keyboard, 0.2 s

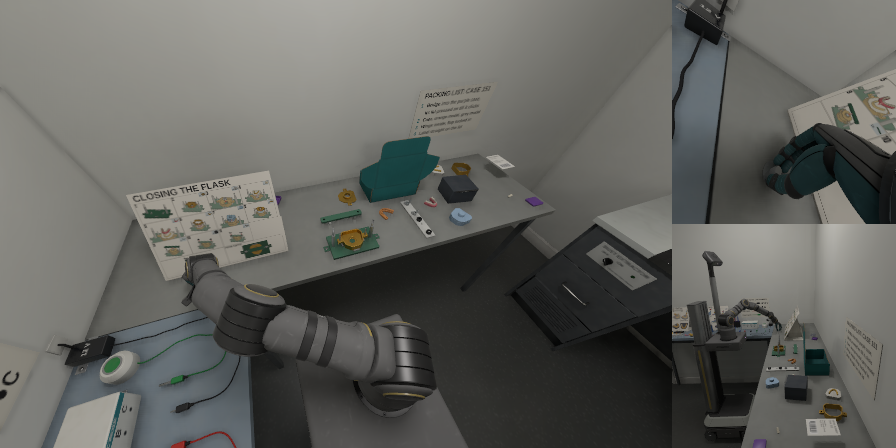R -443 689 339, 0 100 0, -89 0 45, 12, tips 13 27 104, 17 52 105, 4 51 105. Base. Camera 705, 0 74 67, 100 0 0

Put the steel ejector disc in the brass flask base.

> x8 thumb 0 3 0 index 0 -5 0 middle 0 -5 0
